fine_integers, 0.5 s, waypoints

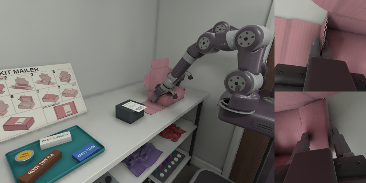R 510 -113 65, 25 13 -96, 2 -99 -13, 54. L 534 106 25, 57 0 -82, 1 -100 1, 7. Base. Camera -14 902 423, 62 -70 -34, -74 -67 4
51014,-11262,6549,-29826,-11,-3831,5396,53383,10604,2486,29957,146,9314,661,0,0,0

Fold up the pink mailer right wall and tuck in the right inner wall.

51778,-11886,4141,-30657,301,-7398,4300,53420,10582,2194,29984,134,9350,0,8,3,3
